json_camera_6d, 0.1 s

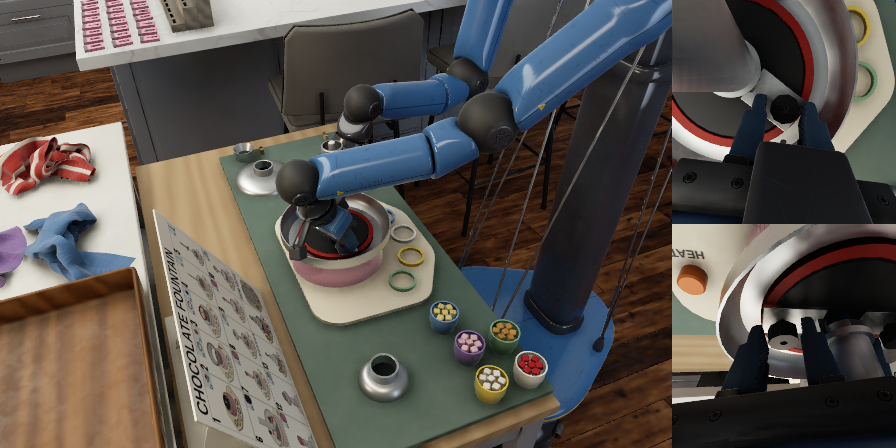R -20 -41 1163, -33 87 36, 63 48 -61, 33. L 14 33 1075, 33 45 83, 76 40 -52, 33. Base. Camera 835, -3 -76 -64
{"right": {"position": [-0.020, -0.041, 1.163], "rotation": [0.702, -0.025, 0.711, 0.631, 0.484, -0.606], "gripper": 0.033}, "left": {"position": [0.014, 0.033, 1.075], "rotation": [0.562, -0.801, 0.206, 0.757, 0.398, -0.518], "gripper": 0.033}, "base": [0.000, 0.000, 0.000]}

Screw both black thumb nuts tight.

{"right": {"position": [-0.021, -0.041, 1.164], "rotation": [0.576, -0.103, 0.811, 0.774, 0.389, -0.500], "gripper": 0.033}, "left": {"position": [0.016, 0.034, 1.074], "rotation": [0.415, -0.864, 0.287, 0.873, 0.288, -0.394], "gripper": 0.033}, "base": [0.000, 0.000, 0.000]}
